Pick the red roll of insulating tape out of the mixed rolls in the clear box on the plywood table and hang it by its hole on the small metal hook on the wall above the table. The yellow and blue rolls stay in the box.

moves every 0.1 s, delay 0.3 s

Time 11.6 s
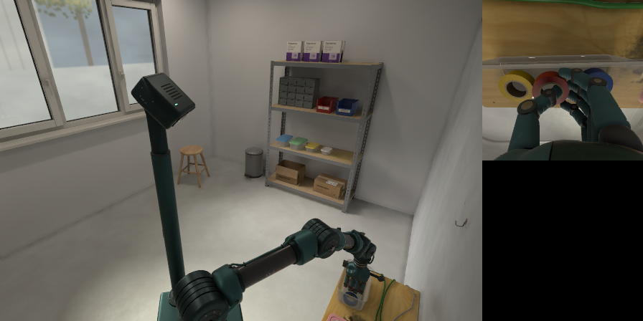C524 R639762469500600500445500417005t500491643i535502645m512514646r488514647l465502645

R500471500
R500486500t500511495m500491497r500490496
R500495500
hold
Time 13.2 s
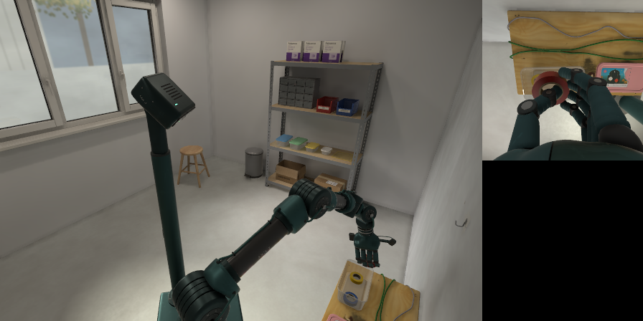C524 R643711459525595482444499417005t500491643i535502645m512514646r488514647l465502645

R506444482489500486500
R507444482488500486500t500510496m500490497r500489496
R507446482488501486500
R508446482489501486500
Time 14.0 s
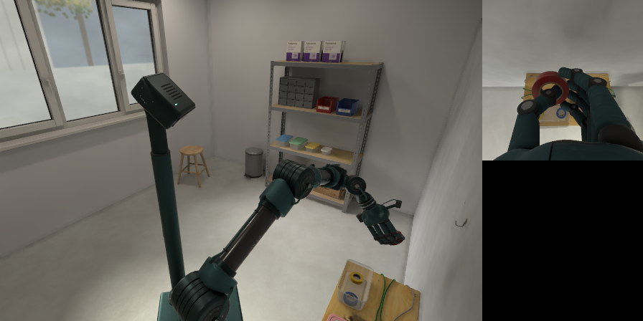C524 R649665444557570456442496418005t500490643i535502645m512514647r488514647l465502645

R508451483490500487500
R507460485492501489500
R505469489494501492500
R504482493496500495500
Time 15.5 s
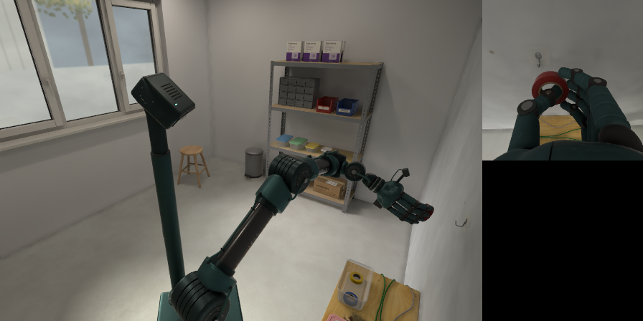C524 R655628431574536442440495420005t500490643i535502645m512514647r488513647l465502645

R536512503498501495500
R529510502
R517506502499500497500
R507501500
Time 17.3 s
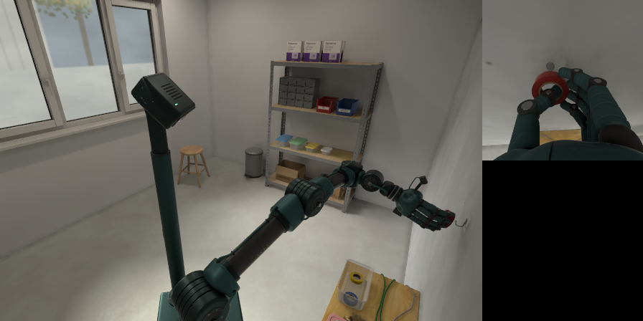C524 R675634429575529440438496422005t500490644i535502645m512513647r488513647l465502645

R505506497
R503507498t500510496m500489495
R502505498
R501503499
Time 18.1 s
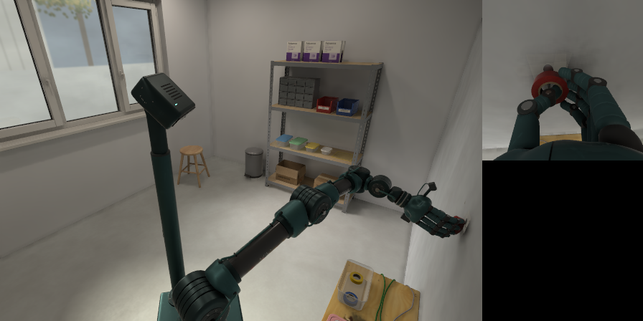C524 R680638425575528440438497422005t500490644i535502645m512514646r488513647l465502645

R500502499t500499500m500501500r500501500
Ri500501500l500501500
Ri500502500r500501500l500502500
Rt500499499m500501499
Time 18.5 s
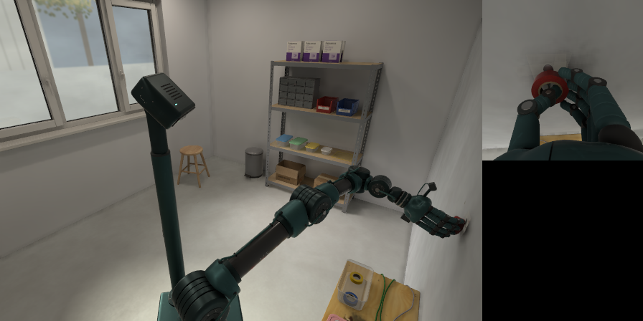C524 R680638425575528440438497422006t500489644i535502645m512514646r488513647l465502645

Rt500497499i500504500m500503499r500503499l500504500
Rt500495500i500508501m500505500r500504500l500508501
Rt500494500i500510502r500503500l500510502
Rt500494500i500509501m500502500r500501500l500509501
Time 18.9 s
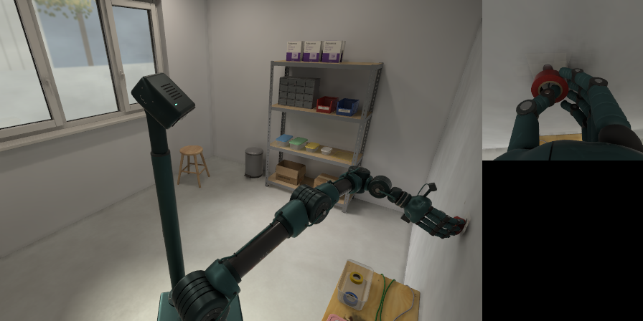C524 R680638425575529440438496422009t500487644i535504645m512516646r488514647l465504645

Ri500506501m500499500r500499500l500506501
R499499499t500494501m500498500
R498499499m500497501
R498499499t500494502m500497501
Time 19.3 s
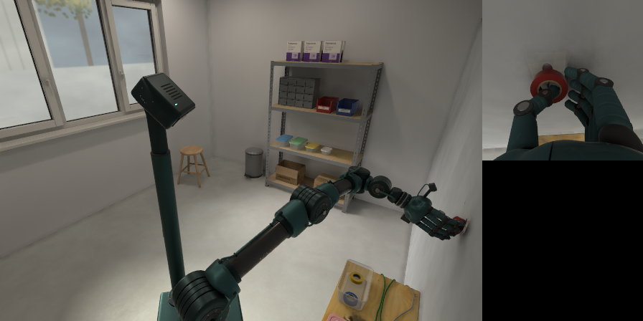C524 R680638425574529440438496422016t500484643i535513646m512520646r488517647l465513646

R498499499m500498500
R497499501
R495498503t500495502i500502501m500500499r500501500l500502501
R491497507t500496501i500502500m500501500l500502500
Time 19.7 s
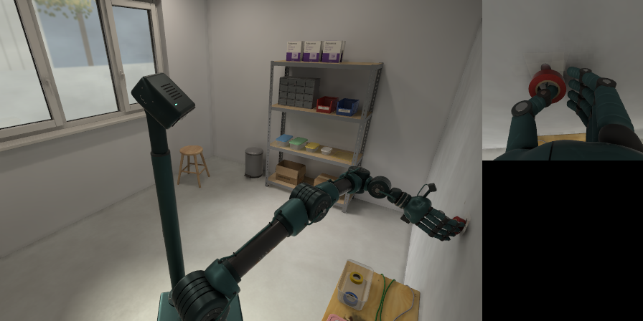C524 R680638424574529440438496422017t500481644i535515646m512517647r488516647l465515646

R487495511t500495501i500503500m500503500r500502500l500503500
R481492516500499500500t500496500i500506500m500506500r500505500l500506500
R475491520500497500500t500494499i500509500m500509500r500509500l500509500
R471489522500496500500t500492499i500511500m500511500r500511500l500511500
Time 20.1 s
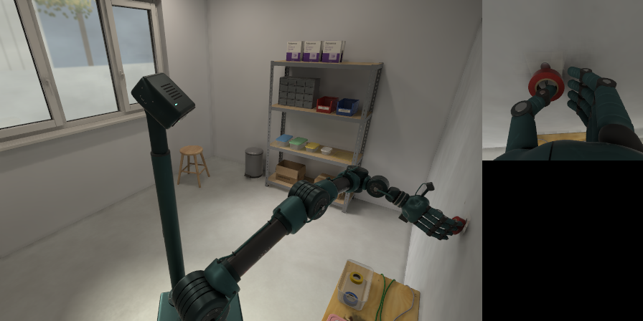C524 R678638425575529440438496422020t500478645i535516647m512516646r488517647l465516647

R472489522500495501500t500490499i500512500m500511500r500512500l500512500
R477491518500496501500t500490500i500510500m500510500r500510500l500510500
R482493513
R491497507500499500500
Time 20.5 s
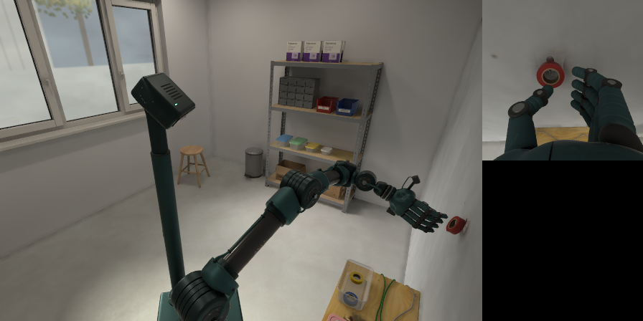C524 R667633434577528443441496419036t500472645i535526647m512526647r488526647l465526647

hold
hold
hold
hold
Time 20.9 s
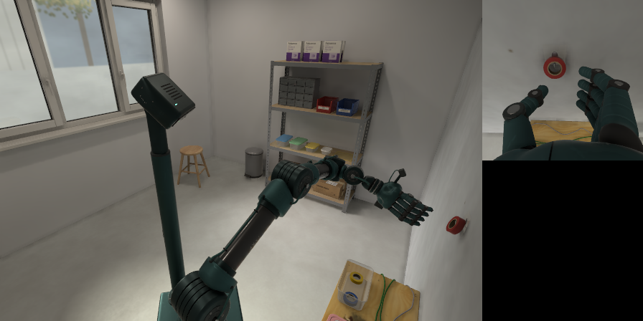C524 R661631439579529446444496417051t500465645i535534647m512534647r488534647l465534647

hold
hold
hold
hold
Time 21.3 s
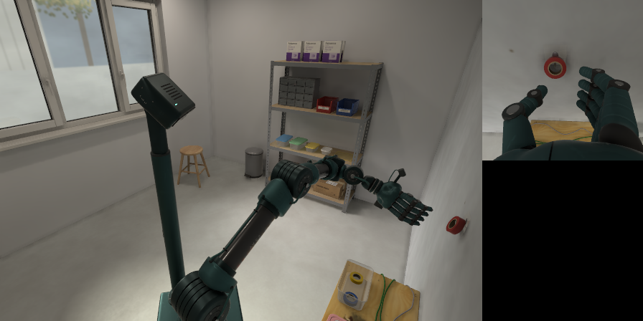C524 R661631439579529446444496417052t500464645i535534647m512534646r488534647l465534647

hold
hold
hold
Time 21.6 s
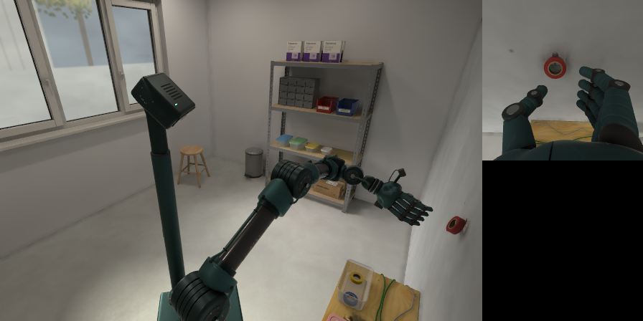C524 R661631439579529446444496417052t500464645i535534647m512534646r488534647l465534647

hold
hold
hold
hold
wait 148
done
